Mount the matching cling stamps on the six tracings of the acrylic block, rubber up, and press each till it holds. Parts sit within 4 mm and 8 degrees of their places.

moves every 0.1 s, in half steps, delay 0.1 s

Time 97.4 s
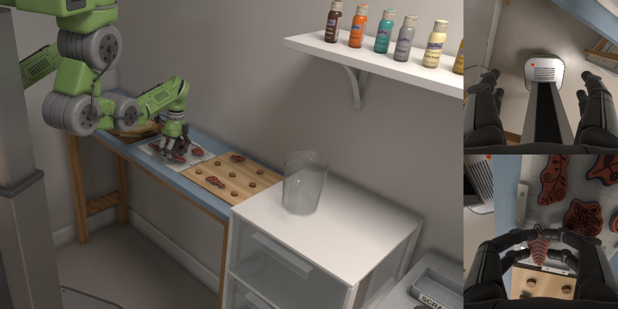C529 R465690597498600494549506587004t519489627i518509629m482517629r482475632e433621531 L385657588500600500595500468126t518574647i518426647m482426647r482574647e328620543

hold
hold
hold
hold
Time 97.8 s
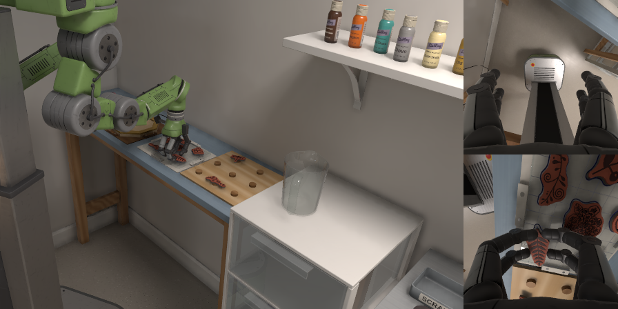C529 R465690597498600494549506587004t519489627i518509629m482517629r482475632e433621531 L385657588500600500595500468126t518574647i518426647m482426647r482574647e328620543

hold
hold
hold
hold
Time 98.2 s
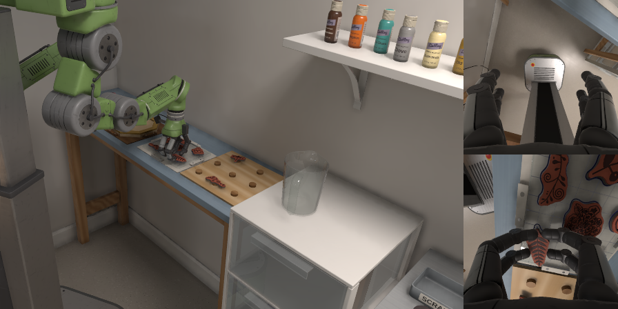C529 R465690597498600494549506587004t519489627i518509629m482517629r482475632e433621531 L385657588500600500595500468126t518574647i518426647m482426647r482574647e328620543

hold
hold
hold
hold
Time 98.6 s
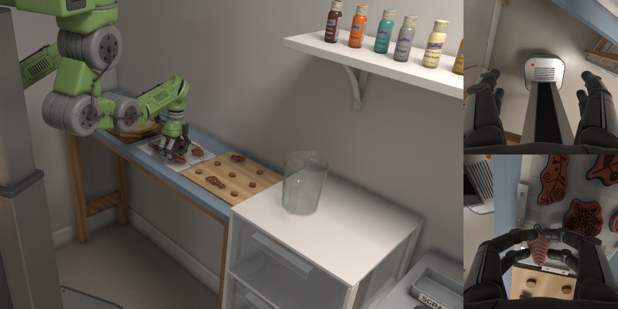C529 R465690597498600494549506587004t519489627i518509629m482517629r482475632e433621531 L385657588500600500595500468126t518574647i518426647m482426647r482574647e328620543

hold
hold
hold
hold
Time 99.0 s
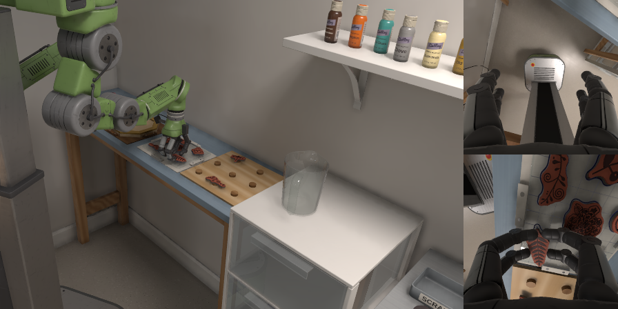C529 R465690597498600494549506587004t519489627i518509629m482517629r482475632e433621531 L385657588500600500595500468126t518574647i518426647m482426647r482574647e328620543

hold
hold
hold
hold
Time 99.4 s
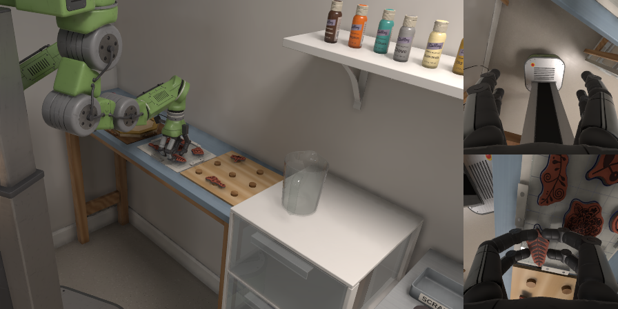C529 R465690597498600494549506587004t519489627i518509629m482517629r482475632e433621531 L385657588500600500595500468126t518574647i518426647m482426647r482574647e328620543

hold
hold
hold
hold
